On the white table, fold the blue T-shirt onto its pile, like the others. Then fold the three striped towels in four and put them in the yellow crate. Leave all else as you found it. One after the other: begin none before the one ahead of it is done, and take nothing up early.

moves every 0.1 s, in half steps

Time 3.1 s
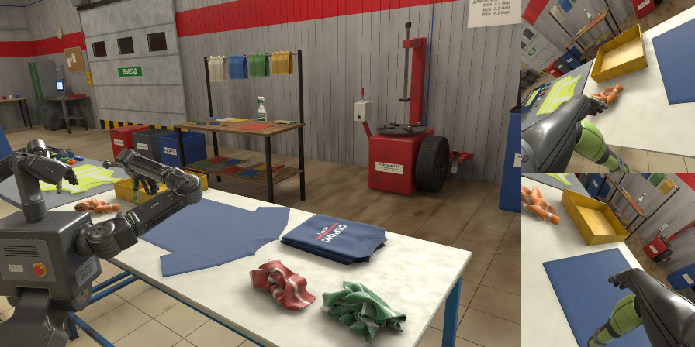C516 R369629630500600499517501599096t515488623i521606624m504606625r487607622l472604602e432603574 L281617651501600500482501402096t515512623i521394624m504394625r487393622l472396602e211603605

R500498497 L500498497
E490497
E465491
E433483
E406476
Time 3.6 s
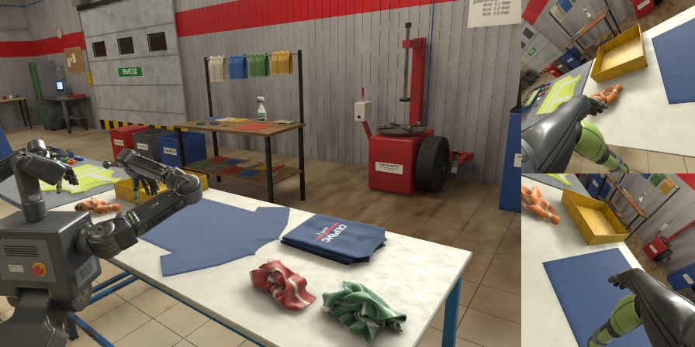C516 R369629630500600499517501599096t515488623i521606624m504606625r487607622l472604602e432603574 L281617651501600500482500402096t515512623i521394624m504394625r487393622l472396602e211603605

E395474
E403476
E431483
hold
hold
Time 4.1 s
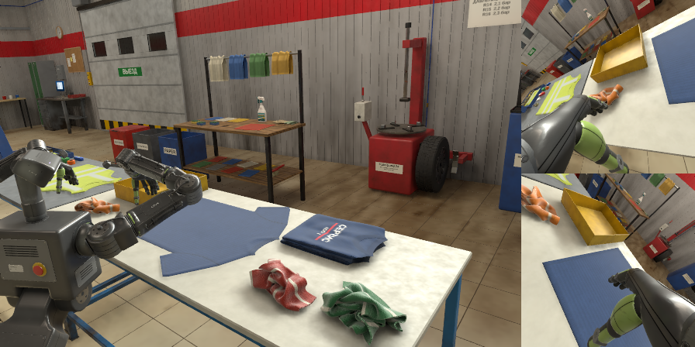C516 R369629630500600499517501599096t515488623i521606624m504606625r487607622l472604602e432603574 L281617651501600500482500402096t515512623i521394624m504394625r487393622l472396602e211603605

hold
hold
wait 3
E508500
E529500
E559500
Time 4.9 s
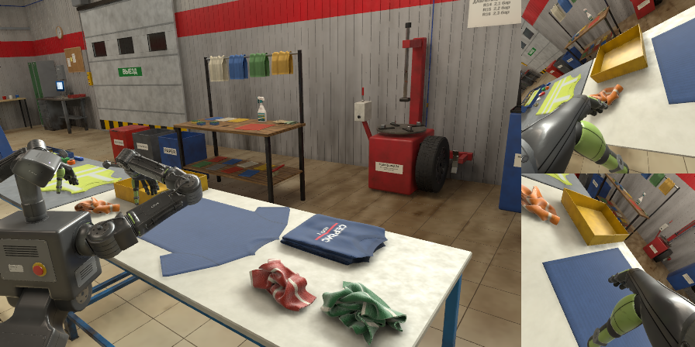C516 R369629630500600499517501599096t515488623i521606624m504606625r487607622l472604602e432603574 L281617651501600500482500402096t515512623i521394624m504394625r487393622l472396602e211603605

E592500
E620500
E641500
E650500
E650500
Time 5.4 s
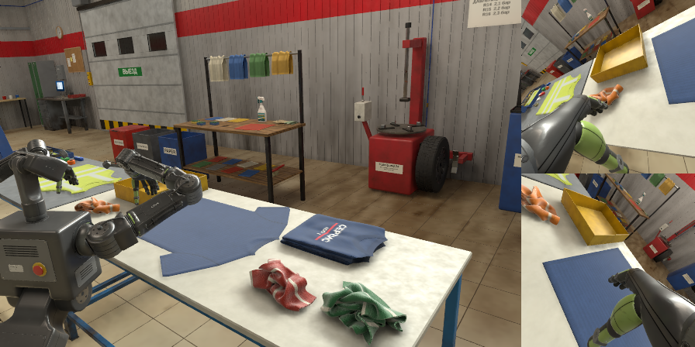C516 R369629630500600499517501599096t515488623i521606624m504606625r487607622l472604602e432603574 L281617651501600500482500402096t515512623i521394624m504394625r487393622l472396602e211603605

E639500
E618500
E589500
E554500
hold
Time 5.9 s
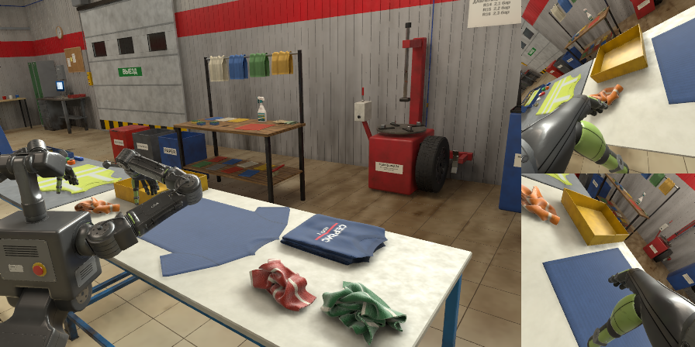C516 R369629630500600499517501599096t515488623i521606624m504606625r487607622l472604602e432603574 L281617651501600500482500402096t515512623i521394624m504394625r487393622l472396602e211603605

hold
hold
hold
hold
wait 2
B500499493
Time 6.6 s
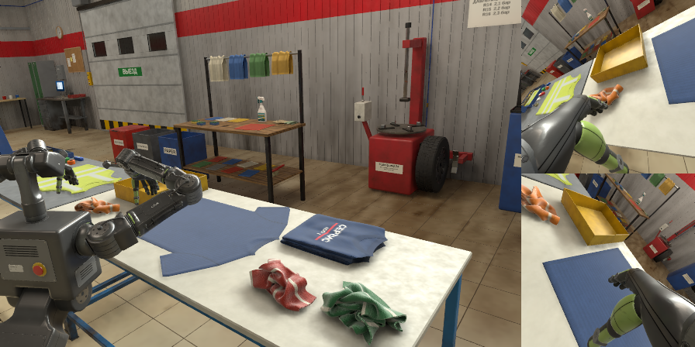C516 R370629630500600499517501599096t515488623i521606624m504606625r487607622l472604602e432603574 L281617651501600500482500402096t515512623i521394624m504394625r487393622l472396602e211603605

B499498481
B498496466
B497494454
B496493443
B495492435
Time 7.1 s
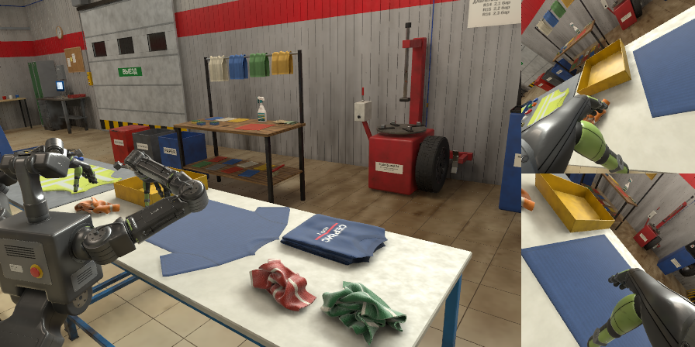C516 R388629618500600499533501594096t515488623i521606624m504606625r487607622l472604602e439603555 L304617653501600500466500406096t515512623i521394624m504394625r487393622l472396602e225603616

B495491430
B495491429
B495492430
B495492434
B496493441
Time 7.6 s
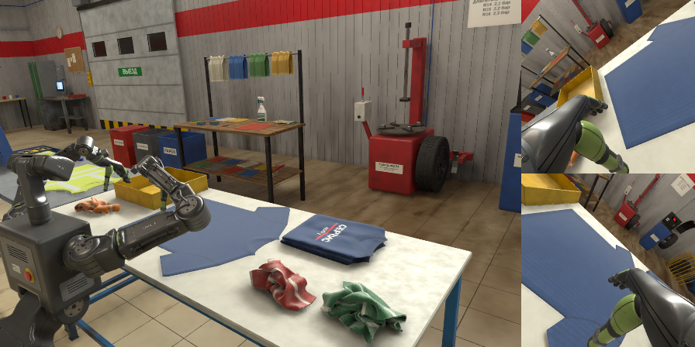C516 R412629592499600500556501583096t515488623i521606624m504606625r487607622l472604602e445603517 L341617647501600500443500418096t515512623i521394624m504394625r487393622l472396602e255603633

B497494451
B498495463
B498497476
hold
hold
